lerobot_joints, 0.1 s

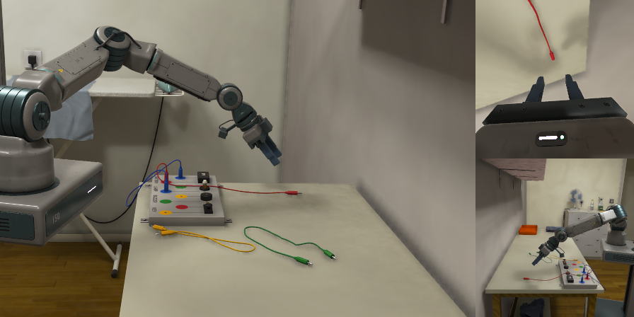R joints -83 70 -60 80 -119 -27 20, 579 508 115, 62 15 -77, -1 98 18, 42. Torso joints 514. Camera 747 -1270 605, -15 95 -27, 99 17 4
{"j1.pos": -83.4, "j2.pos": 70.4, "j3.pos": -59.7, "j4.pos": 79.6, "j5.pos": -119.3, "j6.pos": -26.7, "j7.pos": 19.6, "grip.pos": 38, "t1.pos": 513.8}

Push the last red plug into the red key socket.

{"j1.pos": -83.2, "j2.pos": 79.1, "j3.pos": -62.2, "j4.pos": 74.6, "j5.pos": -120.8, "j6.pos": -22.1, "j7.pos": 21.3, "grip.pos": 38, "t1.pos": 513.8}
